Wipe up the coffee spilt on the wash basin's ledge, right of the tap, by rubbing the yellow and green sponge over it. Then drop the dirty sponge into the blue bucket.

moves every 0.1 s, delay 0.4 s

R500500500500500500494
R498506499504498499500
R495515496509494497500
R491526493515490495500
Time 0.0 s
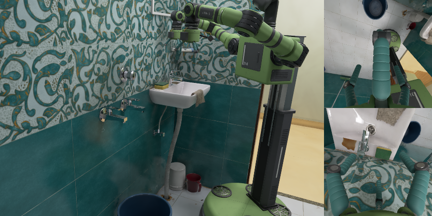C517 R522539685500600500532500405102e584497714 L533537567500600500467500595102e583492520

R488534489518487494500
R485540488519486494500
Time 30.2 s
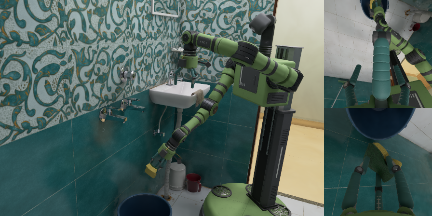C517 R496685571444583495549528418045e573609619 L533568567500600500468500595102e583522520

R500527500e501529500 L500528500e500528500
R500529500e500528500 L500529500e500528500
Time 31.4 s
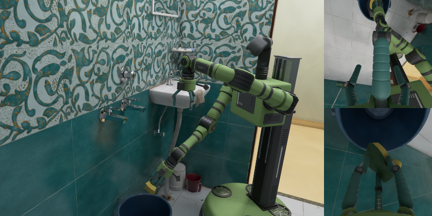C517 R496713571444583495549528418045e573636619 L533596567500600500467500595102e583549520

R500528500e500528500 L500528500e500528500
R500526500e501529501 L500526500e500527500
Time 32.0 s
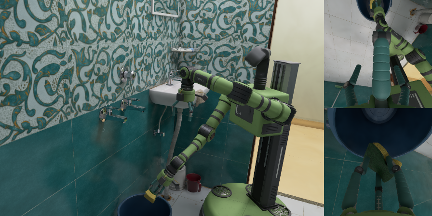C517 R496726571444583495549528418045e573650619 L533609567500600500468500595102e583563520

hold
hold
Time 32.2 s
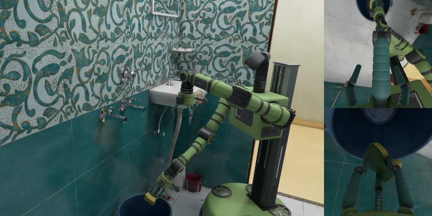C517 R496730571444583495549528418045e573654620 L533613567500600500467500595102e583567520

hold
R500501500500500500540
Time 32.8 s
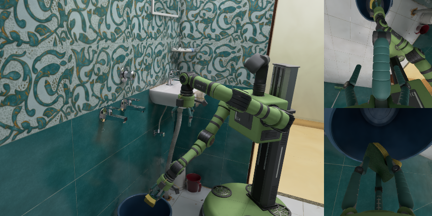C517 R496732571444583495549528418046e573659620 L533615567500600500468500595102e584571520

hold
R501498500
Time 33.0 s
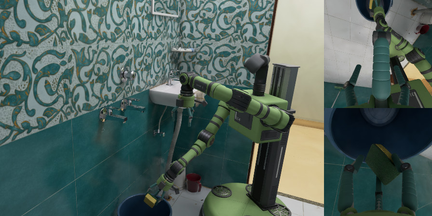C517 R496732571444583495549528418084e573659620 L533615567500600500468500595102e584571520

R505489500
R509478500
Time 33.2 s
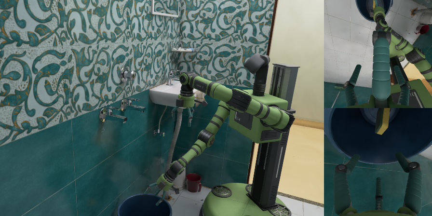C517 R496732571444583495549528418089e573659620 L533615567500600500468500595102e584571520

R514465501
R516460502
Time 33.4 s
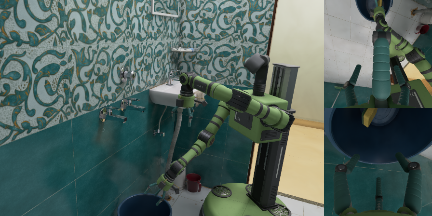C517 R496732571444583495549528418089e573659620 L533615567500600500468500595102e584571520

R516461503
R513470502
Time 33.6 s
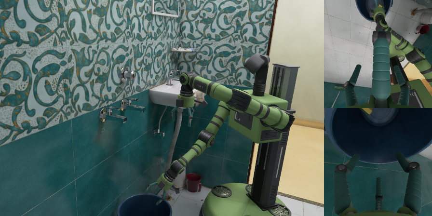C517 R496730571444583495549528418089e574660621 L533615567500600500468500595102e584571520

R508482501
R503492500
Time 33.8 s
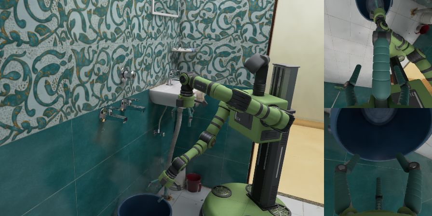C517 R499724571444583495549528418089e576663624 L533615567500600500468500595102e584571520

hold
hold
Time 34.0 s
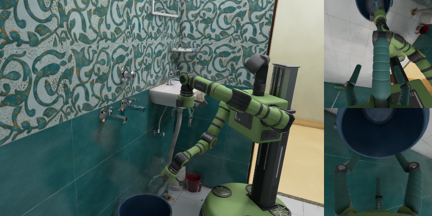C517 R501718571444583494549528418089e579665627 L533615567500600500467500595102e584571520

hold
R500500500
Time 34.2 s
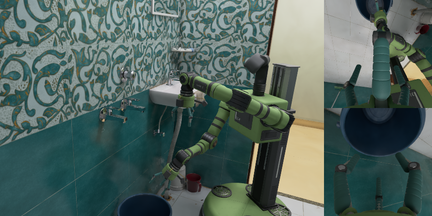C517 R503715571444583495549528418089e580666628 L533615567500600500467500595102e584571520

hold
hold
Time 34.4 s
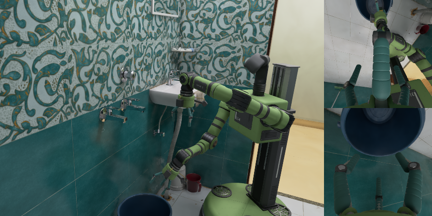C517 R503715571444583495549528418089e580666628 L533615567500600500467500595102e584571520

hold
hold
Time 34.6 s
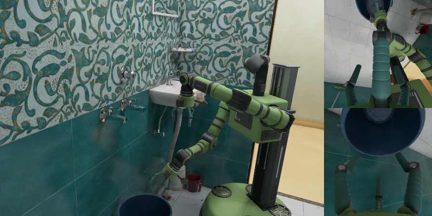C517 R503715571444583495549528418089e580666628 L533615567500600500468500595102e584571520

hold
hold
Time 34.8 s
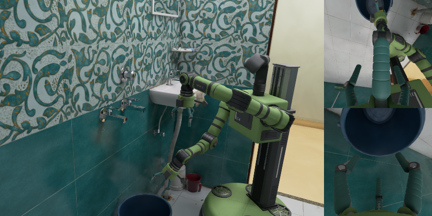C517 R503715571444583495549528418089e580666628 L533615567500600500468500595102e584571520

hold
hold
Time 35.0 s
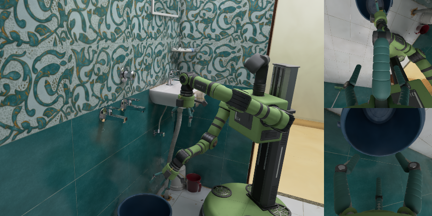C517 R503715571444583495549528418089e580666628 L533615567500600500468500595102e584571520

done
